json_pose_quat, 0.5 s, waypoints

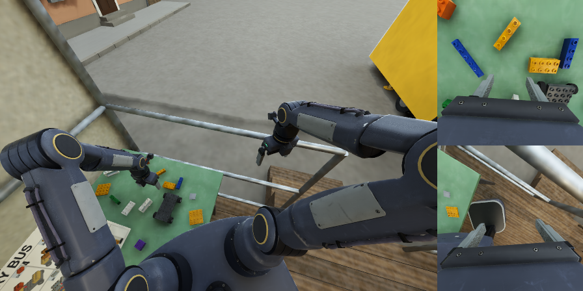R 291 -341 295, 0 0 -100, 0 -100 0, 110. L 479 186 43, 0 0 -100, -60 -80 0, 70. Base. Camera 43 -26 805, 58 -21 -79, -34 -94 0
{"right": {"position": [0.291, -0.341, 0.295], "rotation": [0.001, -1.000, 0.000, 0.001], "gripper": 0.110}, "left": {"position": [0.479, 0.186, 0.043], "rotation": [0.000, -0.949, 0.316, 0.000], "gripper": 0.070}, "base": [0.000, 0.000, 0.000]}

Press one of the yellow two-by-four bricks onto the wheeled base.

{"right": {"rotation": [0.001, -1.000, 0.000, 0.000]}, "left": {"position": [0.472, 0.157, 0.058], "rotation": [0.000, -0.833, 0.553, 0.000], "gripper": 0.038}}
